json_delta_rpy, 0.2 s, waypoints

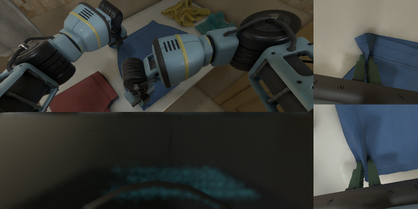R 371 66 796, 0 1 -100, 65 -76 0, 11. L 725 231 798, 26 22 -94, 64 -76 0, 7. Base. Head 0 69. Camera 179 0 1256, 36 0 -93, 0 -100 0

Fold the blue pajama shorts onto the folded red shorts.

{"right": {"position": {"x": 2.1, "y": -2.9, "z": 18.0}, "rotation": {"roll": 0.0, "pitch": 0.0, "yaw": -0.2}, "grip": 0.06}, "left": {"position": {"x": 1.9, "y": -1.1, "z": 8.9}, "rotation": {"roll": 0.2, "pitch": -0.1, "yaw": 0.3}, "grip": 0.07}, "base": {"forward": -0.3, "left": -0.3, "turn_left": 0.0}, "head": {"pan": -0.4, "tilt": -0.9}}
